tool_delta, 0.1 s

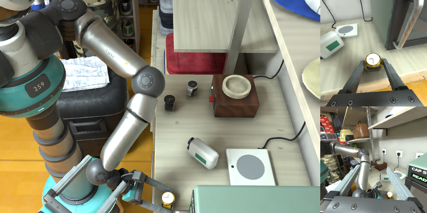R -117 582 280, 55 7 83, 81 19 -55, 80. L 21 880 338, 80 58 -12, -14 -1 -99, 55. Camera 912, 0 79 62, 100 0 0

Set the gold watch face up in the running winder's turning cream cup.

R500500500 L499500500500500500492
